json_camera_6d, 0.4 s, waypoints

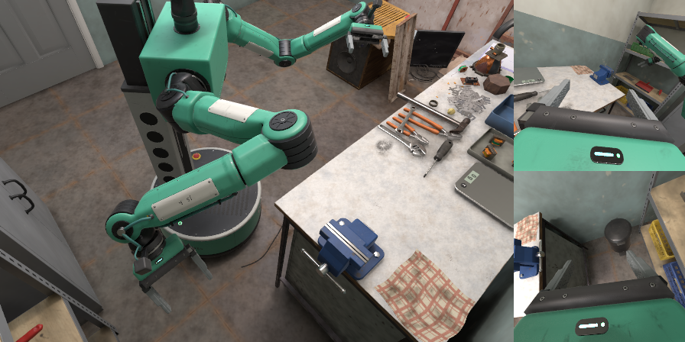R -156 267 749, 52 79 32, -78 59 -20, 102. L 385 -416 1155, -6 84 -54, -99 -10 -4, 110. Camera 1703, 0 -60 -80
{"right": {"position": [-0.156, 0.267, 0.749], "rotation": [0.350, 0.146, -0.925, -0.782, 0.589, -0.202], "gripper": 0.102}, "left": {"position": [0.385, -0.416, 1.155], "rotation": [0.083, -0.538, -0.839, -0.994, -0.099, -0.035], "gripper": 0.110}}

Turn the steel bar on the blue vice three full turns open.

{"right": {"position": [-0.079, 0.309, 0.791], "rotation": [0.438, 0.094, -0.894, -0.559, 0.807, -0.189], "gripper": 0.022}, "left": {"position": [0.385, -0.416, 1.155], "rotation": [0.083, -0.539, -0.838, -0.995, -0.099, -0.034], "gripper": 0.110}}
